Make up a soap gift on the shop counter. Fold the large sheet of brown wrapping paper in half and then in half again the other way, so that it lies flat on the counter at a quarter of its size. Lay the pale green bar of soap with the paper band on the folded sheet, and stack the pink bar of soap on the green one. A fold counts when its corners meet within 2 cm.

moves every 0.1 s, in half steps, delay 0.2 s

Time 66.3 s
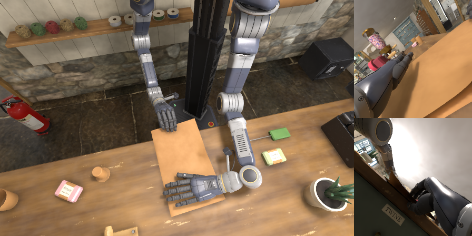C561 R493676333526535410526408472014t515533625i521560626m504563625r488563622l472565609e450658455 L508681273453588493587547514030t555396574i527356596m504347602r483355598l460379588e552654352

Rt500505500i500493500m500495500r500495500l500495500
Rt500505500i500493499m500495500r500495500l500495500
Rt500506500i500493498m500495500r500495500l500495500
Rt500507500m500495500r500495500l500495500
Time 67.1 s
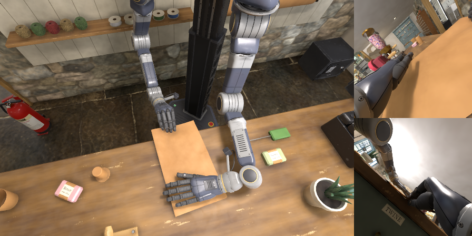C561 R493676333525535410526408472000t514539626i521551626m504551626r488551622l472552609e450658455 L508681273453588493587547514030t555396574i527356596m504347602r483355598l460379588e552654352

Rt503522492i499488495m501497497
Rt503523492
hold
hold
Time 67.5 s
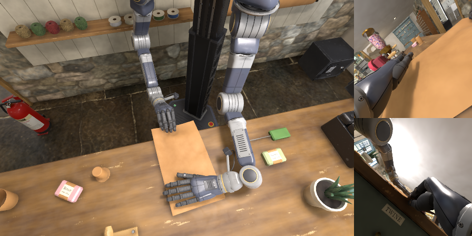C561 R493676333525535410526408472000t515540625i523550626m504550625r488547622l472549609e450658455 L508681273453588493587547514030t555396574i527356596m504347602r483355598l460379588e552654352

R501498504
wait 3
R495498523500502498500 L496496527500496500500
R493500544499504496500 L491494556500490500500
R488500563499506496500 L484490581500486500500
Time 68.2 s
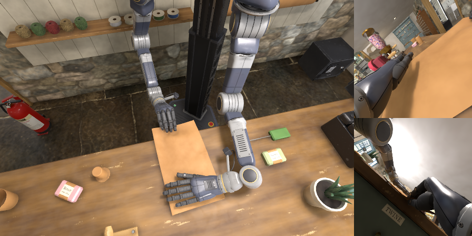C561 R493676333525535410526408472000t516540625i524551626m504550625r488547622l472549609e450658455 L508681273453588493587547514030t555396574i527356596m504347602r483355598l460379588e552654352

R485498575501506494500 L481488596500484500500
R486498579501506494500 L482490602500482500500
R487500575501506494500 L482492602498482500500
R489500562501504494500 L481492600498484500500
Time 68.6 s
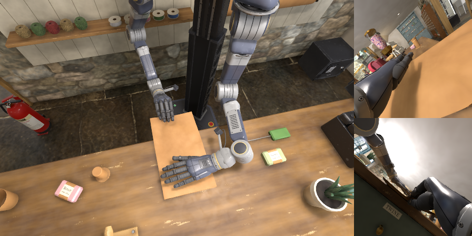C561 R490676348523534409521407470000t516540625i524551626m504550624r488547622l472549609e443654464 L504680291455588487585547524030t555396574i527356596m504347602r483355598l460379588e553660372

R492500550499504496500 L481492598500484500500
R494500537500502498500e487484520 L481492598500484502500
R496500525500502498500e488488512 L484496592500484502500
R500498514 L491520558
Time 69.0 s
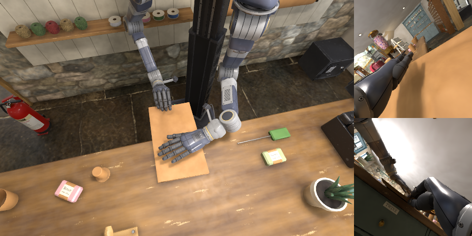C561 R487676361521534408516406469000t516540625i524551626m504550624r488547622l472549609e440648474 L500678313457588481581547535030t555396574i527356596m504347602r483355598l460379588e558660399

L499546518500498500500
L500554500
L502546498
L502534500
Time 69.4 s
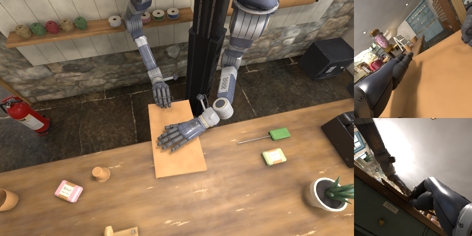C561 R487676363520533408516406469000t516540625i524551626m504550624r488547622l472549609e438646476 L498684323458588478579547540030t555396574i527356596m504347602r483355598l460379588e564655414

R500504500 L502520502
R500524500496500499500 L500510502
R503548495490500498500
R504568487485500496500
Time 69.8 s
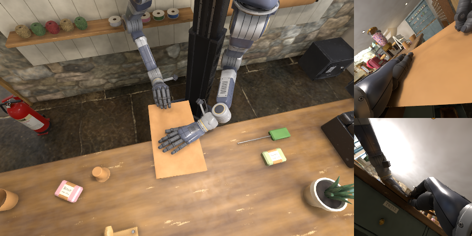C561 R486677363520533408515406470000t516540625i524551626m504550624r488547622l472549609e439647476 L498691323458588479579547540030t555396574i527356596m504347602r483355598l460379588e564655414

R505580477481500497500 Ll500498496
R507580467484500499500
R510574458488500498500
R510560458492500499500 Ll500501500
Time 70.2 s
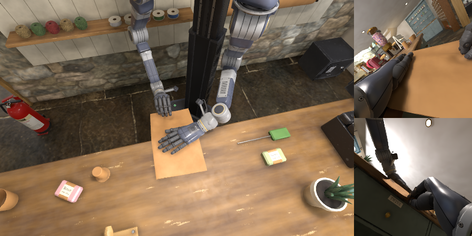C561 R487692359521521404513403482000t516540625i524551626m504550624r488547622l472549609e446655464 L498691323458588478579547540030t555396574i527356596m504347602r483355598l461379588e564655414

R511546464496500501500 Ll499498498
R506534473498500500500t501521492 Ll499498497
R507522479 Ll499497496
R504510487500500498500 Ll500500499
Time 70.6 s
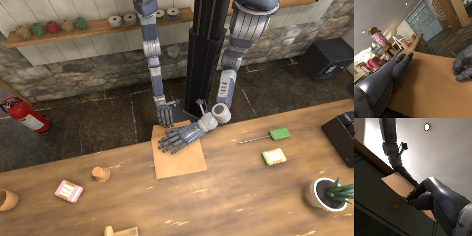C561 R489703350521514403512401488000t516541625i524551626m504550624r488547622l472549609e464661446 L498691323458588478579547540030t555396574i527356596m504347602r483355598l461379588e564655414

Ll500501500
hold
Ll499497496
Ll499497495
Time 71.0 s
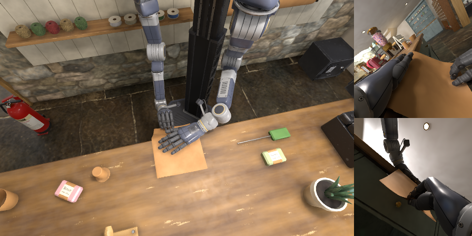C561 R490705347521513403511401489000t516541625i524551626m504550624r488547622l472549609e471661438 L498691323458588478579547539030t555396574i527356596m504347602r483355598l461380589e564655414

L500498502l499496494
L500474502l499497496
L502446500l500501500
L512424496502498498500
R501498504500500502500 L523412490502494498500
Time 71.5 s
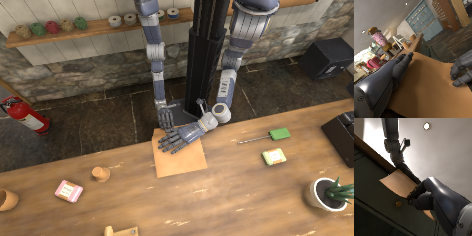C561 R490705347521514403511401489000t516541625i524551626m504550624r488547622l472549609e471661438 L498689323458588479579547540030t555396574i527356596m504347602r483355598l460378586e564655414

R497488519 L542422481502492498500l499497496
R493476535504500501500 L558442473502492498500
R490460542507498503500 L564454470502494498500
R492444540510498502500 L564464470502494498500l500497496
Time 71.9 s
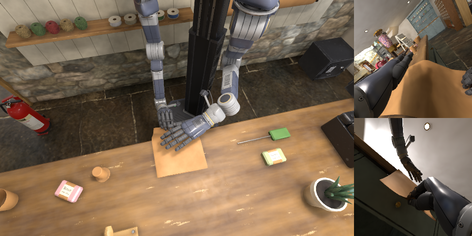C561 R490704349521514403512401488000t516541625i524551626m504550624r488547622l472549609e469662442 L503672320460589478578546543030t555396574i527356596m504347602r483355598l461381590e562656412

R493434535512500502500 L568470467502494498500
R499420520517502503500 L573474464502494498500
R503406506521502505500 L581478463502492498500
R504396499523500505500 L587480460503490495500
